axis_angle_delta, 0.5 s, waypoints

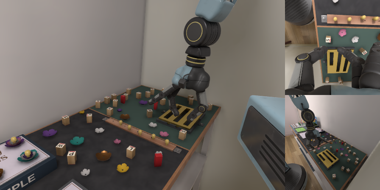R 507 265 94, 3 5 -100, 49 87 6, 30, tips 0 -28 176, 30 122 159, 0 26 178, -30 122 159. Base. Camera -102 374 394, 93 6 -37, 9 -99 6

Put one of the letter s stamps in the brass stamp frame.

position: -1.9 -0.7 -2.1; rotation: -0.03 0.02 -1.00 2.4; gripper: 3.0; thumb: 0.0 0.0 0.0; index: 0.0 0.3 -0.3; middle: 0.0 0.0 0.0; ring: 0.0 0.3 -0.3
base: 0.0 0.0 0.0
